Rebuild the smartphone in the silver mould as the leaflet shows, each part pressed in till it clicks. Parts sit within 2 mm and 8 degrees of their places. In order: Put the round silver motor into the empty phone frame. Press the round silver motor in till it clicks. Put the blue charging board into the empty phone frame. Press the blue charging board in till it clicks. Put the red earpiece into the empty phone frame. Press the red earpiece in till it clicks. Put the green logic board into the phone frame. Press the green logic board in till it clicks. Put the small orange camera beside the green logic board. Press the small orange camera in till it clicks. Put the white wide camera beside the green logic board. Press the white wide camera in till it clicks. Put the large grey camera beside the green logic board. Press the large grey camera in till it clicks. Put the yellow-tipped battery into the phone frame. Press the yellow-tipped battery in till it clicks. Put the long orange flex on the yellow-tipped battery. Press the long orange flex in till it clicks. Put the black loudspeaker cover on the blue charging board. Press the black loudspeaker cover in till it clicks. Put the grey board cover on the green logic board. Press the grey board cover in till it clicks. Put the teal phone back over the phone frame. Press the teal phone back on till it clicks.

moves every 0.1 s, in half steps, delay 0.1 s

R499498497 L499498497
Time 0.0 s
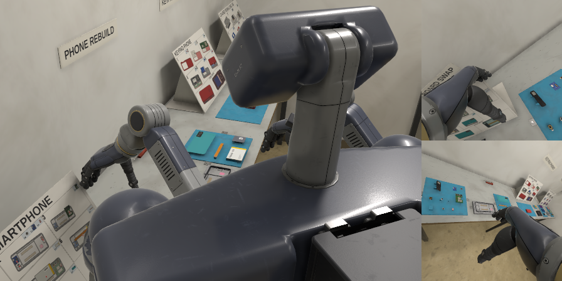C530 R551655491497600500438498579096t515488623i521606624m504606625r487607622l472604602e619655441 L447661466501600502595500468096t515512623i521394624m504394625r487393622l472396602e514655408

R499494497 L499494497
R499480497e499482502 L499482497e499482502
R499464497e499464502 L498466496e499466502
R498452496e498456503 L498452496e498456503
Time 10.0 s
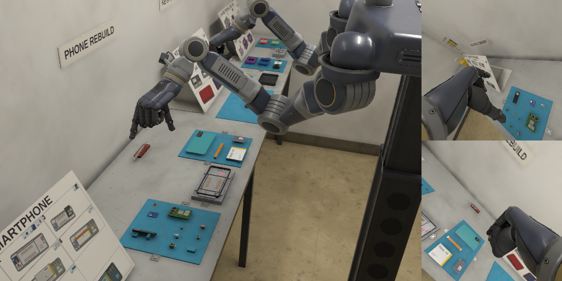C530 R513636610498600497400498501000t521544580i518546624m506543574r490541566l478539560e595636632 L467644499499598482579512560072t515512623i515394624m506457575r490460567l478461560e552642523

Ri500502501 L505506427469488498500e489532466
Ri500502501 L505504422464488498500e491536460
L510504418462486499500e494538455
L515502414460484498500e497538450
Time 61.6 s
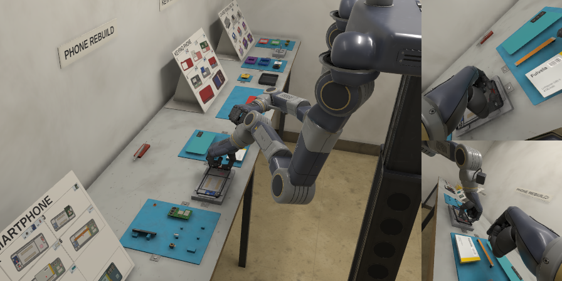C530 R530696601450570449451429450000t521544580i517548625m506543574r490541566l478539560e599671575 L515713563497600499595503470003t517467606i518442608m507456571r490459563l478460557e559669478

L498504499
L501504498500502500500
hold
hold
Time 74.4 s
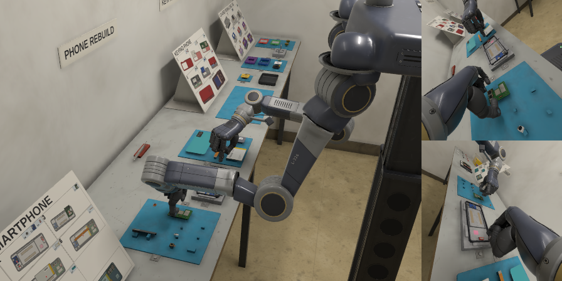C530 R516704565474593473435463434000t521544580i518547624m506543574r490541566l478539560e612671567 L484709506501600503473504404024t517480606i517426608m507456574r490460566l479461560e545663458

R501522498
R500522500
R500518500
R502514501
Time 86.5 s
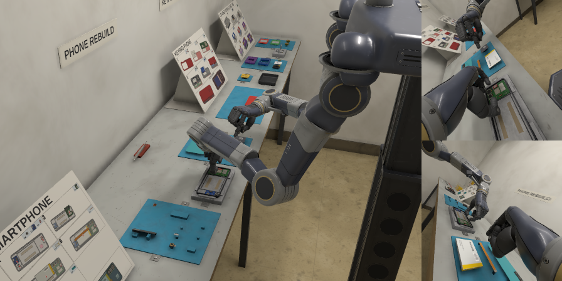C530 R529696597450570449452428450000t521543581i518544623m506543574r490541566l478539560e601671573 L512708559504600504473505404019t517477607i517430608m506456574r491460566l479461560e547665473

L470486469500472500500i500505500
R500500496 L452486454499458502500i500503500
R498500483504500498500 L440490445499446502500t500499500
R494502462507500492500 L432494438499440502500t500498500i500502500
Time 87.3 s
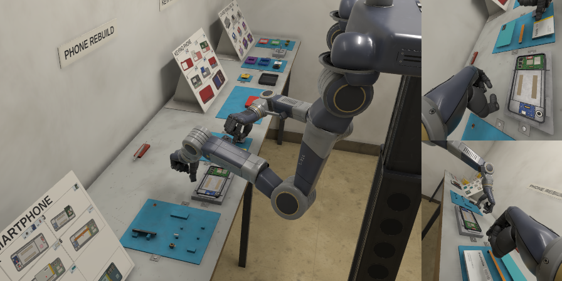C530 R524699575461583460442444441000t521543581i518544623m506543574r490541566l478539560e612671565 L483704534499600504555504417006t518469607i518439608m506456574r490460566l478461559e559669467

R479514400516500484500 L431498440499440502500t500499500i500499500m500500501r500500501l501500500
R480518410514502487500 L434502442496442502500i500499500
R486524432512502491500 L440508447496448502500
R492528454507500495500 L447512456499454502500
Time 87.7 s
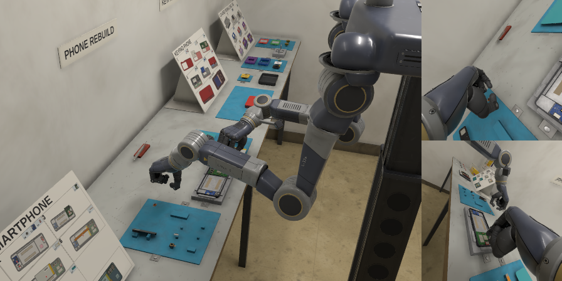C530 R521704558469590469437456436000t521543581i518544623m506543574r490541566l478539560e620670563 L469706521497600502585504447006t517468606i518438608m506456575r490460567l479461559e559669468

R495526476 L460516465499464502500
R501524491 L475518479497478501500
R501518498 L490516490498490499500
R503514499 L499510497
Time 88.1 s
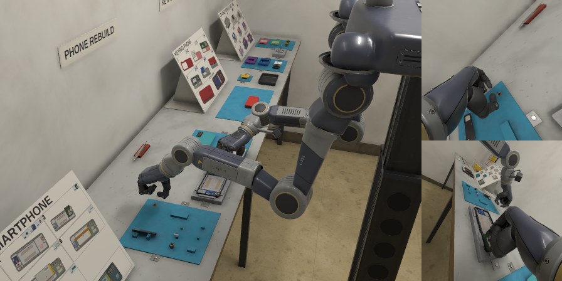C530 R520709556469590469437456435000t521543581i518544623m506543574r490541566l478539560e621670564 L464709517497600501592503460006t517468606i518438608m506456575r490460567l479461559e557669468

R503508499
R503506499
R500504500
R500502500
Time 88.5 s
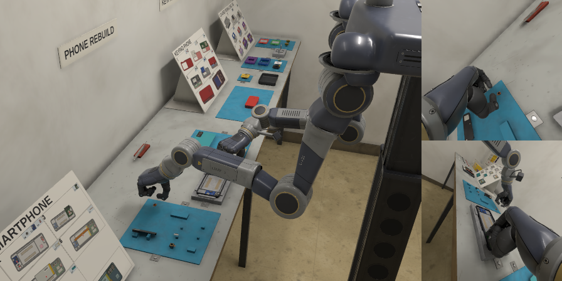C530 R520710556469590469437456436000t521543581i518544623m506543574r490541566l478539560e621670564 L464710517497600501592503460006t517468606i518438608m506456575r490460567l479461559e557669468

hold
hold
hold
R503500499
hold
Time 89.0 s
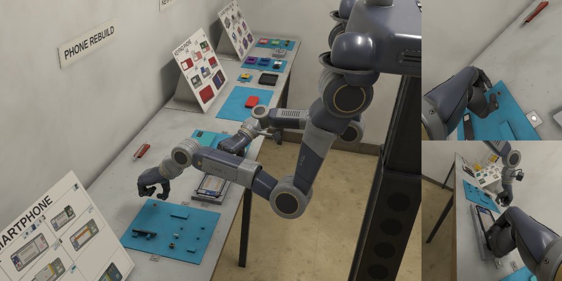C530 R520710556469590469437456435000t521543581i518544623m506543574r490541566l478539560e621670564 L464710517497600501592503460006t517468606i518438608m506456575r490460567l479461559e557669468

hold
hold
Ri499502501
hold
R502500501i499504501
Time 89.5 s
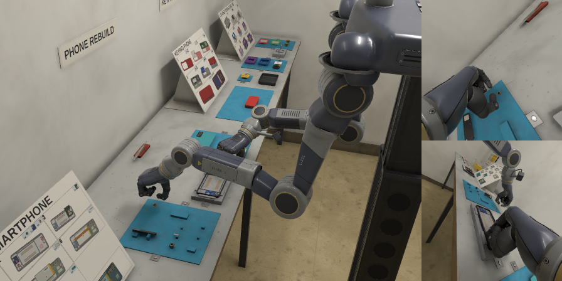C530 R520711556469590469437456435000t521543581i518545624m506543574r490541566l478539560e621670564 L464710517497600501592503460006t517468606i518438608m506456575r490460567l479461559e557669468

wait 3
R501500498
hold
R503500499i499504501
hold
hold
R501500498i499504501
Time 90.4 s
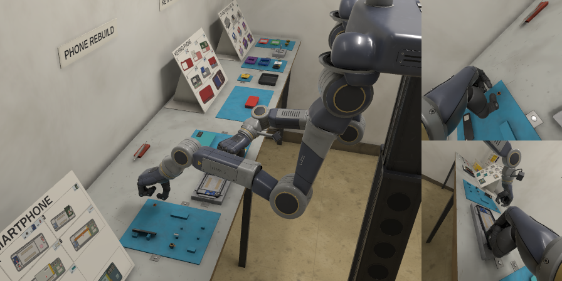C530 R520711556469590469437456436000t521543581i518546624m506543574r490541566l478539560e621670564 L464710517497600501592503460006t517468606i518438608m506456575r490460567l479461559e557669468

Ri499505502
R499500497
R498500496i499505502
hold
hold
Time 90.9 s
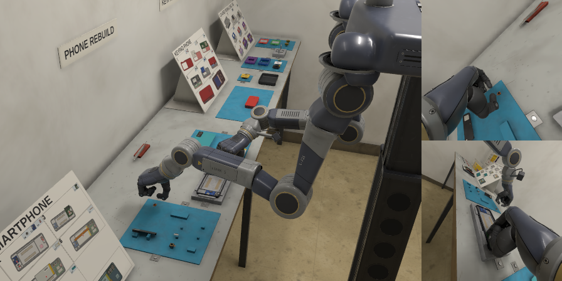C530 R519711555469590469437456435000t521544580i517550625m506543574r490541566l478539560e620670564 L464710517497600501592503460006t517468606i518438608m506456575r490460567l479461559e557669468

R501496498i500502500
R500494500
R497490505496500502500i500498499
R493488512493500505500
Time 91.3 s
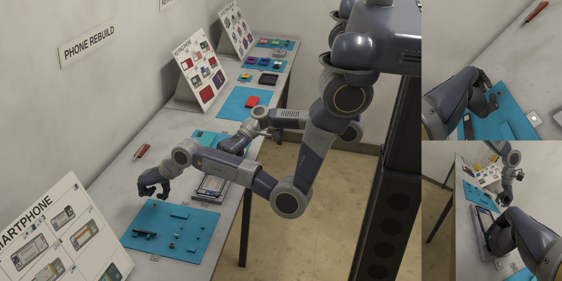C530 R519710556469589468438455436000t521544580i517551625m506543574r490541566l478539560e620670564 L464710517497600501592503460006t517468606i518438608m506456575r490460567l479461559e557669468

R486488520490500510500i501496499
R482490527488500514500
R484492523489500512500i500497499
R488492516491500508500
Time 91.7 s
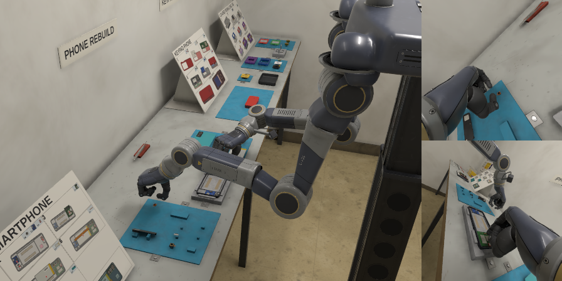C530 R515707560462583460442445440000t521544580i518547624m506543574r490541566l478539560e615671565 L464710517497600501592503460006t517468606i518438608m506456575r490460567l479461559e557669468

R495496509
Ri500499500
hold
Ri500500501
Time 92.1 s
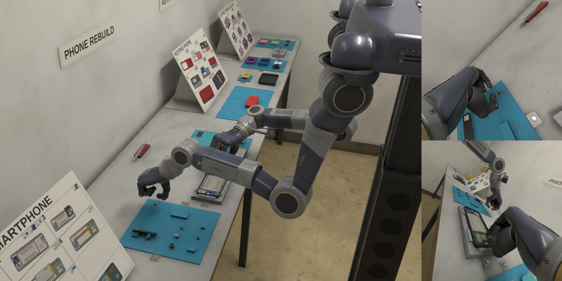C530 R514707561460582459443443441000t521544580i518546624m506543574r490541566l478539560e614671566 L464710517497600501592503460006t517468606i518438608m506456575r490460567l479461559e557669468

Ri500502501
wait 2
R503500499
R503504499
R504508500
R503512499
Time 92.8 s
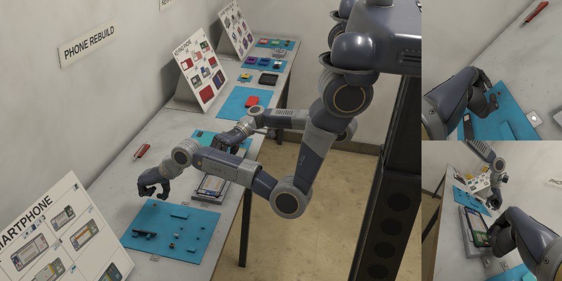C530 R514708561460582459443443441000t521544580i518548625m506543574r490541566l478539560e614671566 L464710517497600501592503460006t517468606i518438608m506456575r490460567l479461559e557669468

R502514501
R502512501
R503510499
R501510498
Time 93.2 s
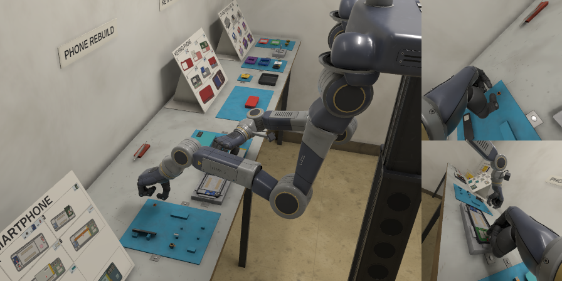C530 R514711561460582459443443441000t521544580i518548625m506543574r490541566l478539560e614671566 L464710517497600501592503460006t517468606i518438608m506456575r490460567l479461559e557669468

R501514498
R503518499
R501520498
R499524497i500498499
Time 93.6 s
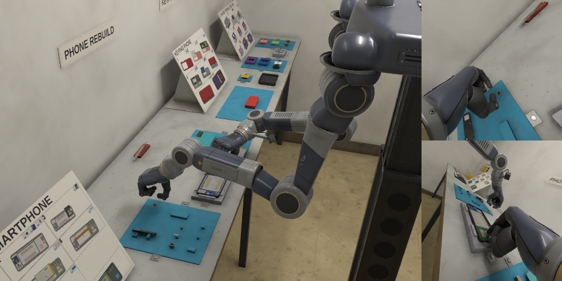C530 R515711562459581458443442442000t521544580i517550625m506543574r490541566l478539560e613671566 L464710517497600501592503460006t517468606i518438608m506456575r490460567l479461559e557669468

R499526497i500497499
R499528497
R498524496i500494498
R498520496i500495498
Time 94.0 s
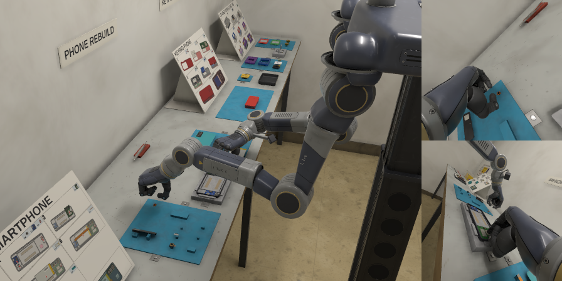C530 R515711562459581458444441442000t521544580i517552626m506543574r490541566l478539560e613671566 L464710517497600501591503460006t517468606i518438608m506456575r490460567l479461559e557669468

R498512496i501494498
R498504496
R499494497i500496499 L500500500
R501484498i500496499
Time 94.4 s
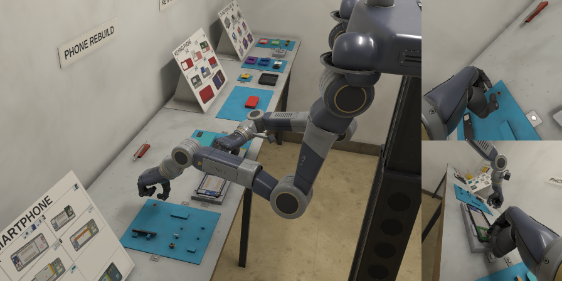C530 R514711561460582458443442441000t521544580i517549625m506543574r490541566l478539560e613671566 L464710517497600501592503460006t517468606i518438608m506456575r490460567l479461559e557669468

R503472499i501495498
R504466498i500499500
R503470499i500502501
R503478499
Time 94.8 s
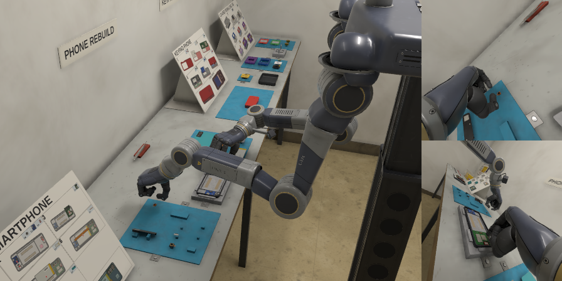C530 R514705561460582459443443441000t521544580i518545624m506543574r490541566l478539560e615671565 L464710517497600501592503460006t517468606i518438608m506456575r490460567l479461559e557669468

Ri500502501
hold
hold
R501498498
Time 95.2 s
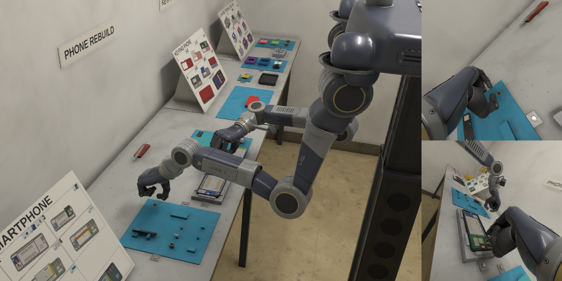C530 R515703561460582459443443441000t521544580i518548624m506543574r490541566l478539560e615671565 L464710517497600501592503460006t517468606i518438608m506456575r490460567l479461559e557669468

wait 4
R502506501
R502514501
R500520500
R500524500
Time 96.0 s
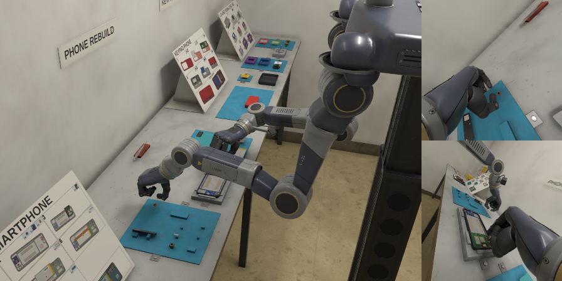C530 R514706561460582459443443441000t521544580i518548624m506543574r490541566l478539560e614671566 L464710517497600501592503460006t517468606i518438608m506456575r490460567l479461559e557669468

R503522499
R503518499
R503514499
R502512501
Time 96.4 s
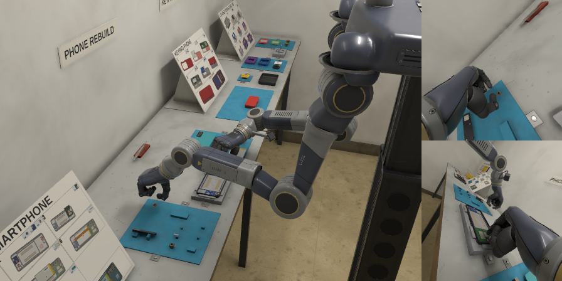C530 R514711561460582459443443441000t521544580i518548625m506543574r490541566l478539560e614671566 L464710517497600501592503460006t517468606i518438608m506456575r490460567l479461559e557669468

R502512501
R503512499
R501516498
R501520498
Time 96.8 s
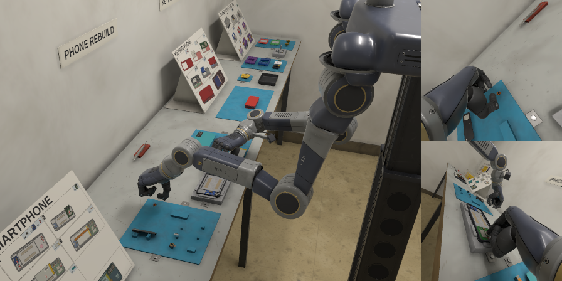C530 R514711562459581458443442442000t521544580i517549625m506543574r490541566l478539560e613671566 L464710517497600501592503460006t517468606i518438608m506456575r490460567l479461559e557669468

R501524498i499499499
R501526498i499498499
R499528497
Ri500499500
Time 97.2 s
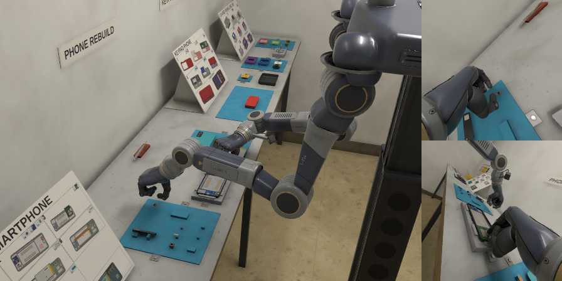C530 R515712562459581458444441442000t521544580i517550625m506543574r490541566l478539560e613671566 L464710517497600501591503460006t517468606i518438608m506456575r490460567l479461559e557669468

R499524497i500498500
R499520497i500497499
R499512497i500495498
R498504496i500496499
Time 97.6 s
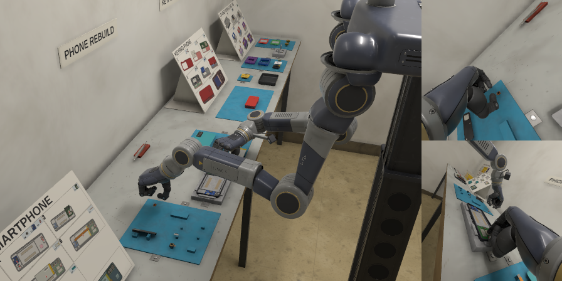C530 R515711562459581458443442442000t521544580i517551625m506543574r490541566l478539560e613671566 L464710517497600501592503460006t517468606i518438608m506456575r490460567l479461559e557669468

R499494497i500496499
R501482498i500495498
R501470498
R503464499i500501500
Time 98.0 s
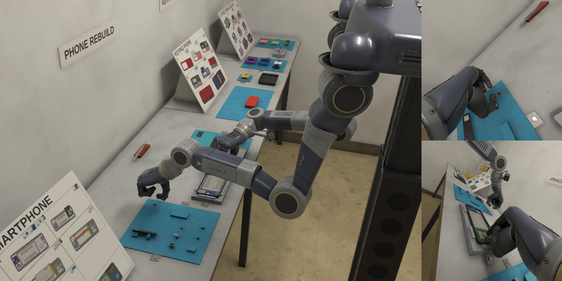C530 R514707561460582459443443441000t521543580i518544623m506543574r490541566l478539560e614671566 L464710517497600501592503460006t517468606i518438608m506456575r490460567l479461559e557669468

R503470499i499504502
R503480499
R503490499i500502501
hold
